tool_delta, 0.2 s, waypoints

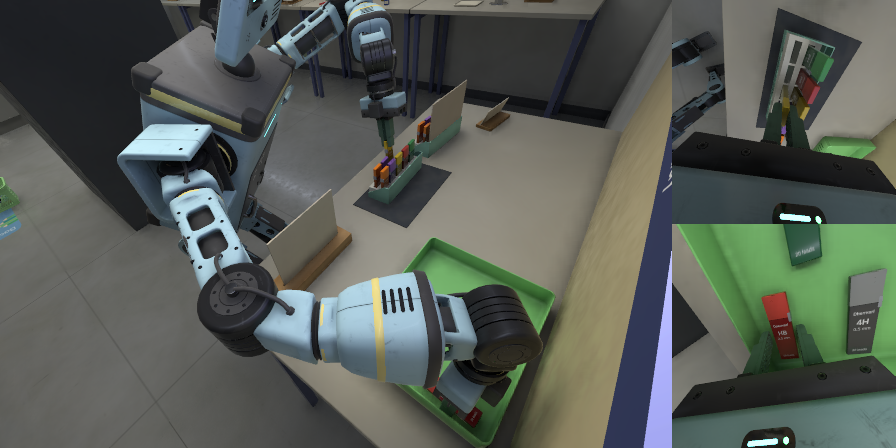R 116 562 134, -12 99 -11, 69 16 70, 35. L 81 462 739, 9 97 -25, 79 -22 -57, 8. Base. Camera 582, -10 72 69, 99 13 0

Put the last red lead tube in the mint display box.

R500500503491500500501 L493510513515510502497
